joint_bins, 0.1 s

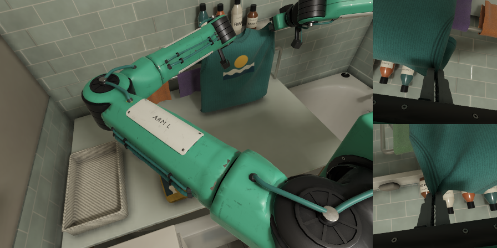R joints 96 35 -97 99 -139 67 -103, 764 -141 404, 82 0 -58, 0 100 0, 4. L joints 94 36 -93 99 42 -67 75, 764 150 403, 81 0 -59, 0 100 0, 4. Torso joints 796. Base. Camera 32 381 820, 66 -10 -74, -28 -95 -13

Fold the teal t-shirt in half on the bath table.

126 130 127 135 126 130 131 5 125 130 127 134 128 125 131 9 128 128 128 128
